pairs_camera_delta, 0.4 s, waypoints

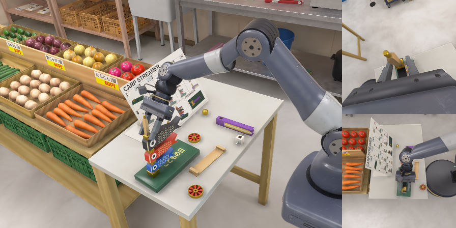R -83 70 1159, -37 93 5, -74 -33 58, 38. Base. Camera 948, -10 -80 -59

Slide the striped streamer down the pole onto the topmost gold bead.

position x=+17 y=-43 z=+6 rotation rx=+0.0 ry=+0.0 rz=-0.2 grip=+6 | base forward=+0 left=+0 turn_left=+0.0
